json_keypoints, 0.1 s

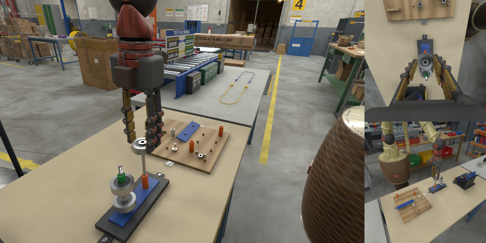R 476 406 160, 1 0 -100, -94 -34 -1, 47. Base. Camera 145 611 396, 63 -63 -45, -70 -72 3
{"arm": {"points": [475.3, 405.5, 280.4, 507.5, 417.6, 160.7, 444.7, 394.6, 160.2]}, "base": [0.0, 0.0, 0.000]}

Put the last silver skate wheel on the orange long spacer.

{"arm": {"points": [476.0, 406.2, 258.1, 504.8, 416.9, 138.4, 449.2, 396.6, 137.8]}, "base": [-0.1, 0.1, 0.000]}
